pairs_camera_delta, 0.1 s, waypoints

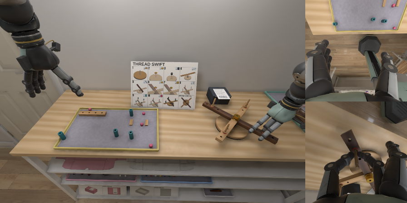R 542 133 641, -6 78 62, -91 20 -35, 6, tips 0 -13 144, 23 78 145, 0 10 147, -23 89 140. L -316 -36 449, 0 77 64, 99 7 -9, 126, tips 0 76 145, 23 -74 147, 0 -74 147, -23 -74 147. Base. Camera 613, 0 -77 -64

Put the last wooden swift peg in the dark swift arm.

R: position x=-1 y=+0 z=-1 grip=-1 thumb thumb_x=+0 thumb_y=-1 thumb_z=-1 index index_x=+0 index_y=+0 index_z=+0 middle middle_x=+0 middle_y=+0 middle_z=-1 ring ring_x=+0 ring_y=+0 ring_z=+0 | L: position x=+0 y=+0 z=+0 rotation rx=+0.1 ry=+0.0 rz=+0.0 | base forward=+0 left=+0 turn_left=+0.0
